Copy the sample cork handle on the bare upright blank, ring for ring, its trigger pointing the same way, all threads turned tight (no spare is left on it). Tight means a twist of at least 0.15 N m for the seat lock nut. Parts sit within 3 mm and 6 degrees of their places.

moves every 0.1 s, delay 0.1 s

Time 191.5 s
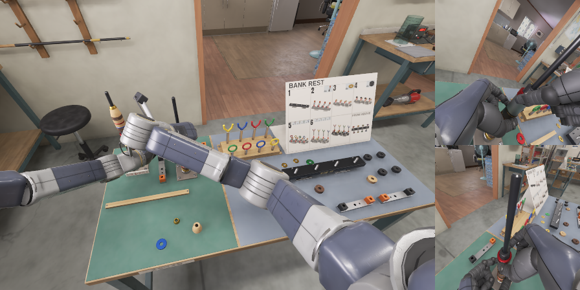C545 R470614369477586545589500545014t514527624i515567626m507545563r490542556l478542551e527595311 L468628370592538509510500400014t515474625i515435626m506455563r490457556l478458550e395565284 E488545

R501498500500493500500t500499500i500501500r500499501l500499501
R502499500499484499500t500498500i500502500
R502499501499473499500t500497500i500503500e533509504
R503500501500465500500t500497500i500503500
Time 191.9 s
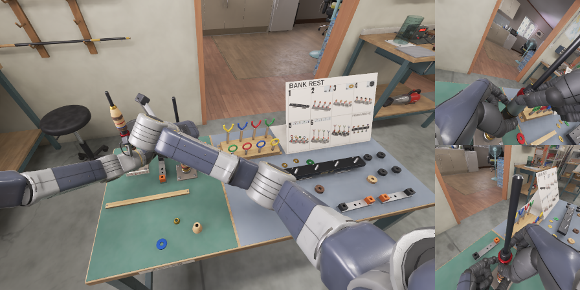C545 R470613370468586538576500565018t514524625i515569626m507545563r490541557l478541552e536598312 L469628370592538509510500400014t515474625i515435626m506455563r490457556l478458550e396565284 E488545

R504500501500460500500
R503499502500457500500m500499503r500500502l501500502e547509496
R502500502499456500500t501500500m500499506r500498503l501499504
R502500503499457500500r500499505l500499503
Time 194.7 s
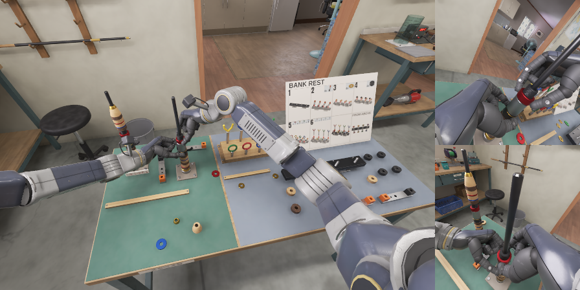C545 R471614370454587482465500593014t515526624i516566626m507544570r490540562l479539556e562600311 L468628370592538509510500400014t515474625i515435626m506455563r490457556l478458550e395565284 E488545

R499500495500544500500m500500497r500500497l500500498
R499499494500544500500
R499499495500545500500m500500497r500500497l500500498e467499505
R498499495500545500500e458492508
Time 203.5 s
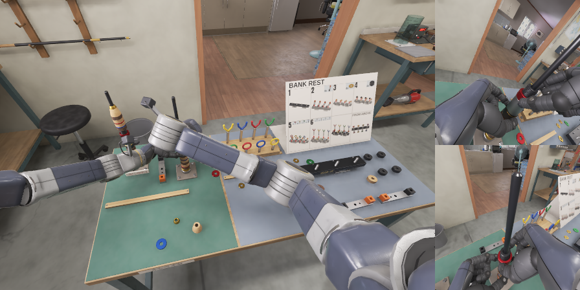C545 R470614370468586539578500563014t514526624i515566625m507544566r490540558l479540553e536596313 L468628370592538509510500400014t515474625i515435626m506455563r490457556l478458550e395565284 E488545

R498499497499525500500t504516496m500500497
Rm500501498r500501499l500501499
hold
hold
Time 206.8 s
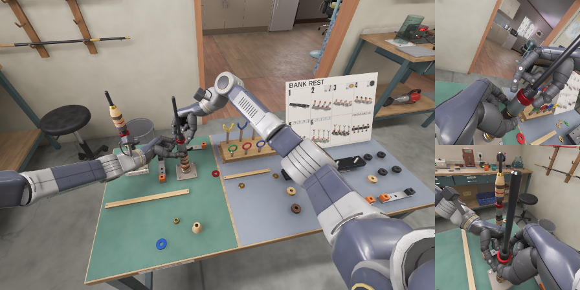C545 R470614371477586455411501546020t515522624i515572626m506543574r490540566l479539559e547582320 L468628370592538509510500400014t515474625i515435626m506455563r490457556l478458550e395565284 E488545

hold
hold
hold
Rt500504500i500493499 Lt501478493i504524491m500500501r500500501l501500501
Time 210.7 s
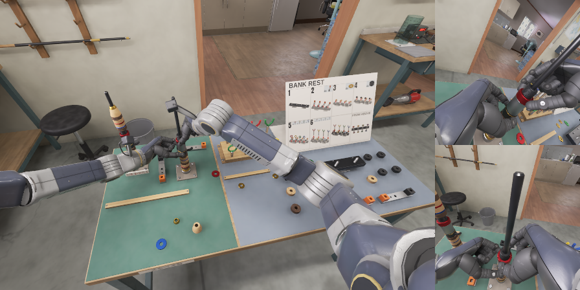C545 R470614370450587504508500600013t515527624i516566625m506545562r490543556l478542550e562598312 L468628370592538509510500400012t515473624i515435625m506455562r490457556l478458551e395565284 E488545

R499498497501520500500e484499503
R499498498501508500500
L501500499500499500500
hold
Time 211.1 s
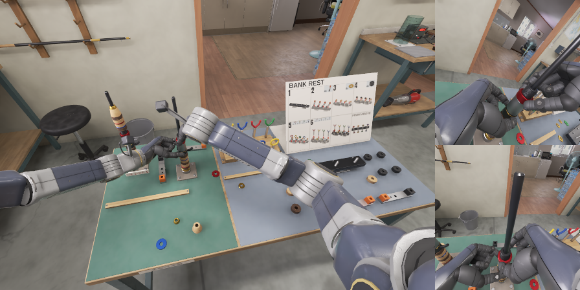C545 R470614370452587513526500597013t513527624i516566625m506545562r490543556l478542550e558598313 L468628370592538509510500400012t515473624i515435625m506455562r490457556l478458551e395565284 E488545

L500500498
hold
R500499499500501500500
R500498499500507500500t510537483
R499498498501514500500
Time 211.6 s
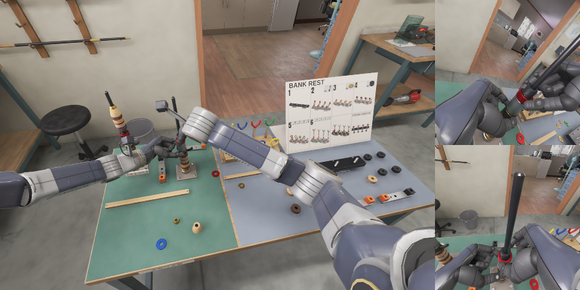C545 R470614370452587513527500596013t513527624i516566625m506545562r490543556l478542550e557598313 L468628370592538509510500401012t515473624i515435626m506455562r490457556l478458551e395565284 E488545

R499499497501524500500
R498498497500529500500e466493505
R498498498500520500500
R499498499501508500500 Lt506462483
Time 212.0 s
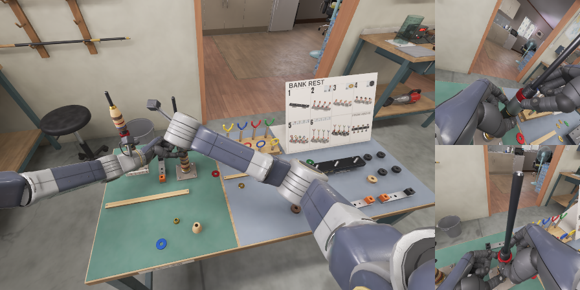C545 R470614370459587528557501582013t512528623i516566625m506545562r490543556l478542550e547597314 L469628370592537509510499400012t514472624i515435626m506455562r490457556l478458551e395565284 E488545

R501498499
hold
R500499499500502499500t513536484
R500499499500508499500
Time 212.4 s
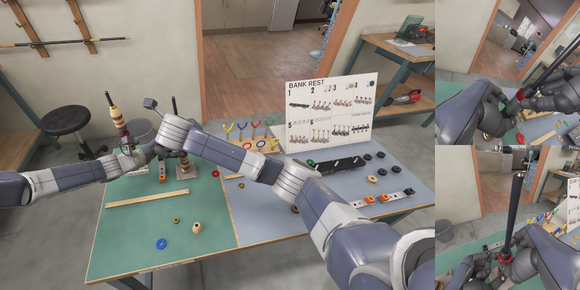C545 R470614370459586530559500580013t511528623i516566625m506545562r490543556l478542550e546596314 L469628370592537509510499400012t514472624i515434626m506455562r490457556l478458551e395565284 E488545

R500499498501514500500
R499499498501517500500t514536483i506462481
R499499498500516500500
R500498498500510499500
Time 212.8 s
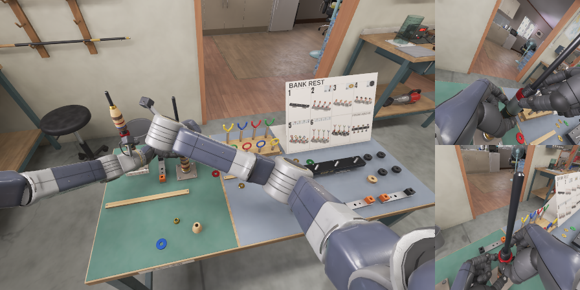C545 R470614370466586537573500568012t511529623i517567626m506545562r490543556l478542550e538595314 L469628370592537508509499400012t514472624i515434626m506455562r490457556l478458551e395565284 E488545

Rt515536484i506463482
R501499499501502500500
hold
hold
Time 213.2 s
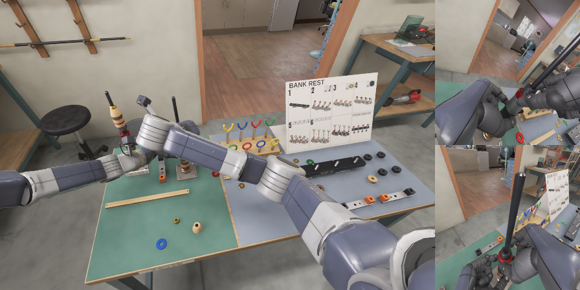C545 R470614370468586539577500564012t512529623i516567626m506545562r490543556l478542550e537595314 L469628370592537508509499400012t514471624i515434626m506455562r490457556l478458551e395565284 E488545

Rt516536483 L499500500t507464484
hold
hold
R502498500
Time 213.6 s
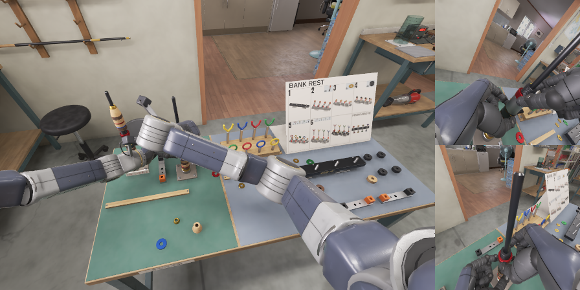C545 R470614370468586539577500564013t513529623i516567626m506545562r490543556l478542550e537595314 L469628370592537508509499400012t514471624i515434626m506455562r490457556l478458551e396565284 E488545

hold
hold
hold
R500498499500508500500
R500498498500515500500e481490501
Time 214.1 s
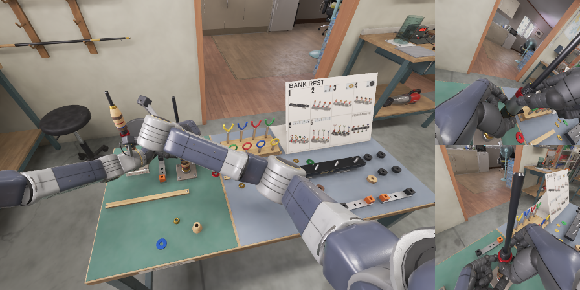C545 R470614370470587540581500559013t513528623i516567626m506545562r490543556l478542550e536595314 L469628370592537508509499400011t514471624i515434626m506455562r490457556l478458551e395565284 E488545

R500498498500516500500t516537483
R500499499500514500500
R500498499500510500500 Lt508465484
hold
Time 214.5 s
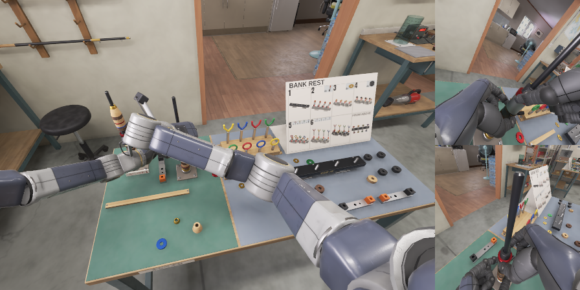C545 R470614370477587544589500545013t514528623i516567626m506545562r490543556l478542550e529592314 L469628370592537508509499400011t514471624i515433626m506455562r490457556l478458551e396565284 E488545

hold
hold
Rt509520494i502480493
R501499499t499500500i500499500
Rt500499500i500502500
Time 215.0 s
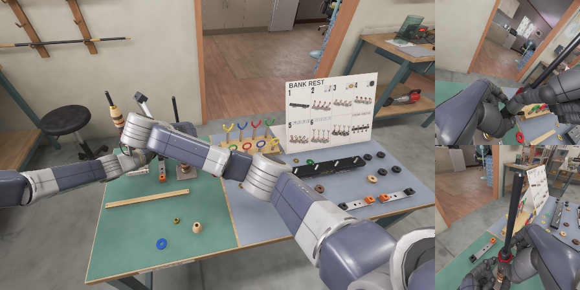C545 R470614370477586545589500545014t512527624i515567626m506545562r490543556l478542550e529591314 L469628370592538508509499400011t514471623i515434626m506455562r490457556l478458551e396565284 E488545

Rt501498500i500503500
Rt502497500i501503500 Lt508464484i509543477
Ri500503500
Ri500501500
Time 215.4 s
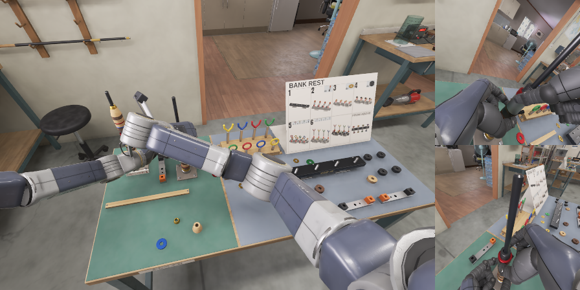C545 R470614370478586545590500544019t513524624i516571626m506545562r490543556l478542550e528591314 L469628370592538509510500400012t515472624i515434626m506455562r490457556l478458551e395565284 E488545

Rt501498500m500499505r500499502l500499501
R501499499500498500500m500499506r500498506l501498505
R501499500500494500500t501499501m500500506r500499504l500498504
R503500500500486500500m500500506r500499507l501498506
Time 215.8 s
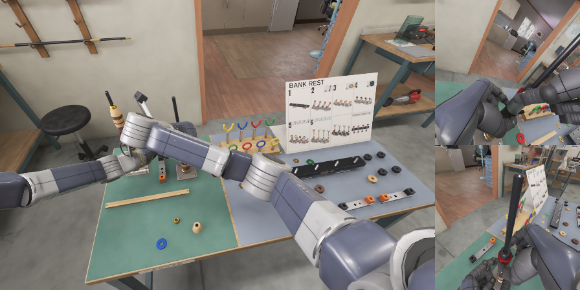C545 R470613370476587544588500548021t514522624i516572626m506544568r490541560l479540554e530592314 L469628370592537509510500401012t516472624i515434626m506455562r490457556l478458551e395566284 E488545

R503500500500476500500m500499505l500499504
R504500501500469500500m500499504r500499505l501500504
R504500502500465500500m500500502r500500502l500500502e546509500
R503499502500463500500m500500502e546506498
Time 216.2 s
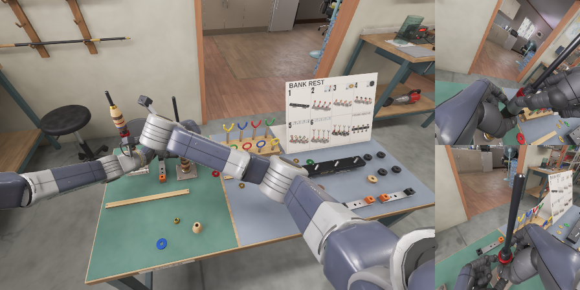C545 R471614370462587532565500576020t515522625i516572626m506543573r490540565l479539559e546596314 L469628370592538510510500401012t516472624i515434626m506455562r490457556l478458551e395566284 E488545

R502499502500462500500m500500501
R501499502500462501500
R501499503500462501500e532499496
R501499503500462500500
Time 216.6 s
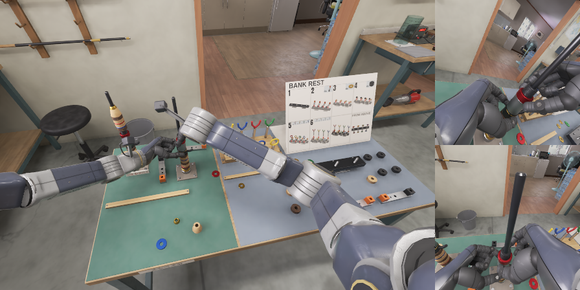C545 R470614370451587503506500600020t515522625i516572626m506543574r490540566l478539559e562598312 L468628370592538510510500401012t516472624i515435626m506455562r490457556l478458551e395566284 E488545

R501499503500462500500
R500499503499462501500
R499498504499463501500
R499498503500471501500
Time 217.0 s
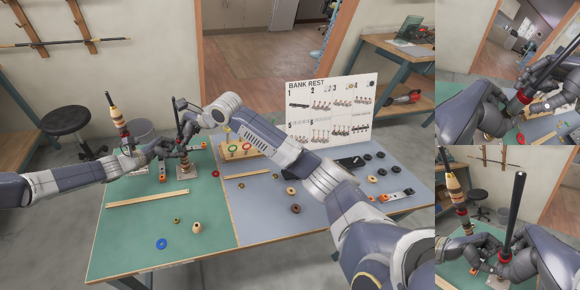C545 R471614371456587478458501591020t515522625i516572626m506543574r490540566l478539559e565593314 L468628370592538510510500401012t516472624i515435626m506455562r490457556l478458551e395566284 E488545

R499498500501486501500
hold
hold
hold
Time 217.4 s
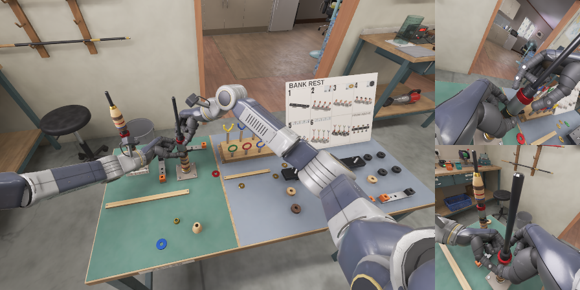C545 R471614371460587471441500581020t515522625i516572626m506543574r490540566l478539559e563592315 L469628370592538510510500401012t516472624i515435626m506455562r490457556l478458551e395566284 E488545

Rt500506500i499494500
Lt506463484
Rt500506500i499494500
Rt501507498i501492498
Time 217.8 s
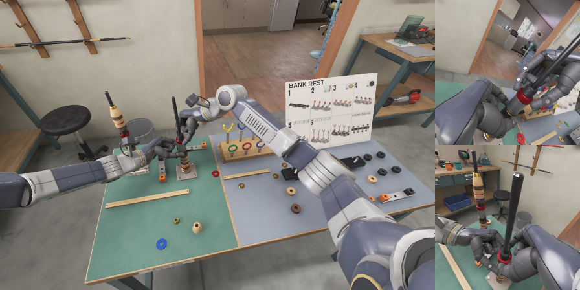C545 R471614371460587471441500581014t515526625i515567626m506543574r490540566l478539559e563593315 L468628370592538509510500401012t515472624i515435625m506455562r490457556l478458551e395566284 E488545

Rt502522493i504477492m500500498r500500498l501501498
Rt504535485i507465484m500500497r500500497
R500499499500501500500t505540482i507461481m500500497l501501497
R500498498500504501500m500500497r500500497
R501499498500509501500m500500497r500500497l500500498
R501499498500515500500i507461481m500500497l500500498e508501498
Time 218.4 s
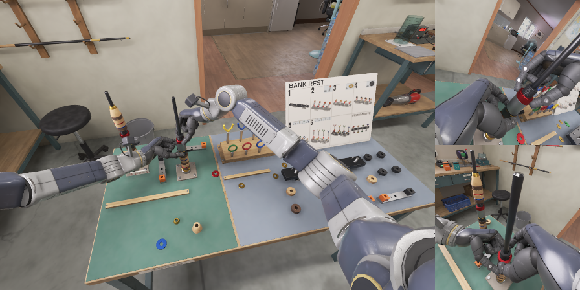C545 R471614371458587473445500583012t514528624i516566625m506544570r490540562l479540556e564594314 L468628370592538509510500401012t515472624i515435625m506455562r490457556l478458551e395565284 E488545

R501499498500520500500i507461480m500500497r500500497l500500498
R501499498500523500500
R501500498500525500500t509538483m500500497r500501497l500501498
R502500498500525500500
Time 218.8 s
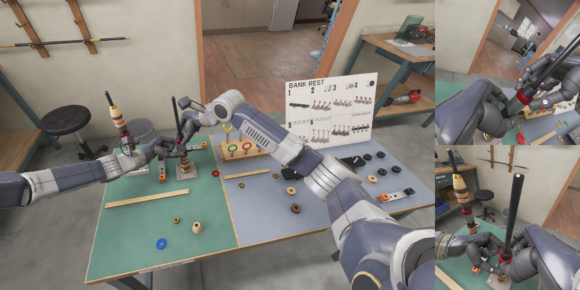C545 R470614370451587488477500597011t508529623i516567626m506544566r490540559l479540553e567595313 L469628370592538509510500400012t514472624i515434626m506455562r490457556l478458551e395565284 E488545

R502500499501520500500t513537483m500500497r500501498l500501498
hold
Rt516537483m500501498r500501499l500501499
R500500500500501500500
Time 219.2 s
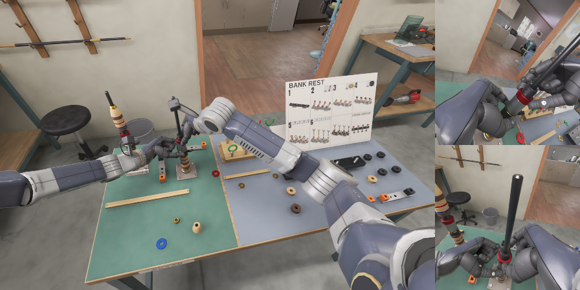C545 R471613370450587497493500600011t508530623i516567626m506544563r490541557l478541551e565596313 L469628370592538509510500400012t514472624i515434626m506455562r490457556l478458551e395565284 E488545

hold
Rt516537483r499501499
R500500499501504500500
R500501498501511500500t517538482
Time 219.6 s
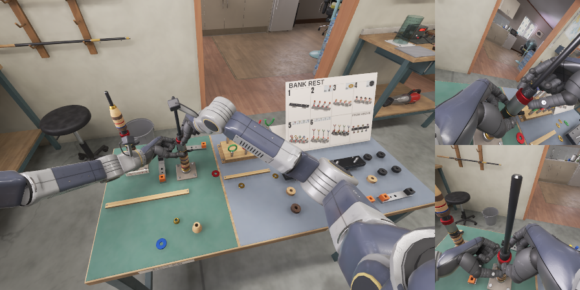C545 R471613371450587497494500600011t508529623i516566626m506545563r490542556l478542551e565596313 L468628370592538509510500400012t514472624i515434626m506455562r490457556l478458551e395565284 E488545

R499501498500516500500e491500502
R499500498500517500500
R497499498501513500500t517538482i507464482
R495499498
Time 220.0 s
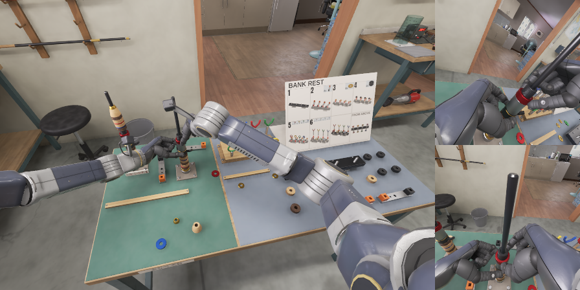C545 R472614371451587508516500599009t510529623i515563625m506545563r490543556l478542551e561597313 L468628370592538509510500400012t514472624i515434626m506455562r490457556l478458551e395565284 E488545

Ri507467484
R494499499500500501500
hold
Rt509521494i503482494
Rt501500500i500499500
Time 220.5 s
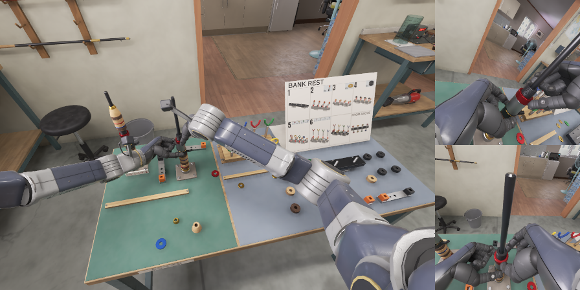C545 R472614371451587509519500598010t510529624i515563625m506545563r490543556l478542551e561597313 L468628370592538509510500400012t514472624i515434626m506455562r490457556l478458551e395565284 E488545

Rt500499500i500501500 Lt509464485
Rt501498500i500502500
Rt502498500i500503500
Rt504493500i500507500m500500502r500499502l500499501
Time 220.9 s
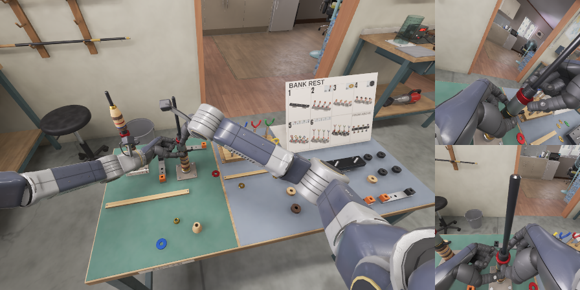C545 R471613370451587509519500598017t509524624i515568625m506545563r490543556l478542551e561597313 L469628370592537509510500401013t516473624i515435625m506455562r490457556l478458551e395565284 E488545

Rt506484500i500517500m500499506r501497503l501498505
Rt506485500r500498506l500499503 Lt506462484
Rt503492500i500508500m500500506r500499504l501498505
Rt501499500m500500506r500500503l500499504
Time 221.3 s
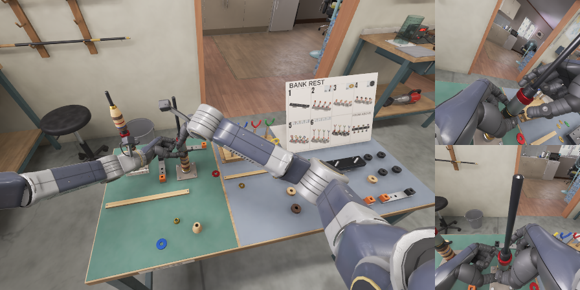C545 R471613370451587509519500598038t515510624i515583625m506544569r490540561l478540555e561597313 L469628370592538509510500401013t516473624i515435625m506455562r490457556l478458551e395566284 E488545

Ri500498500r500500502l501499504
Ri500499500m500500503r500500502
R507499498t500501501r500500502
R518497496m500500501r500500502
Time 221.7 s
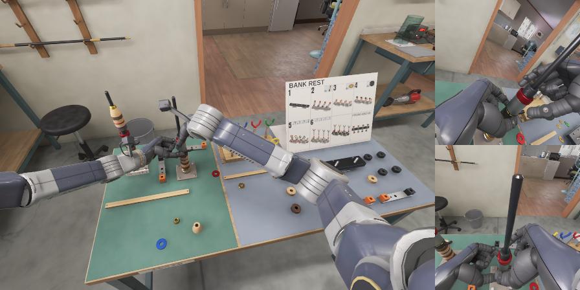C545 R472613370451587509519500598036t515512624i515581625m506544574r490540564l479539559e562597313 L469628370592538509510500401013t516473624i515435625m506455562r490457556l478458551e395565284 E488545

R531496492500497500500t500501500r500500502
R542498488500492499500e540509482
R548503485500488499500e546510475
R548509483500486500500e544513467
